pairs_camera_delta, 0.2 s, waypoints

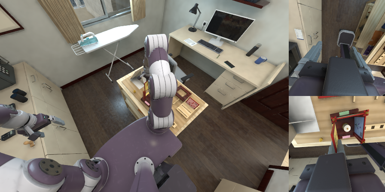R 39 -121 860, 5 46 89, 71 61 -36, 7. L -506 179 528, 0 50 87, 79 -53 31, 94. Base. Head -38 60. Camera 956, 0 -50 -87

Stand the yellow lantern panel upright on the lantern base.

R: position x=+2 y=+5 z=+13 rotation rx=-0.5 ry=-0.6 rz=+0.9 grip=-7 | L: position x=+0 y=+0 z=+0 | base forward=+0 left=+0 turn_left=+0.0 | head pan=+0.1 tilt=+0.0
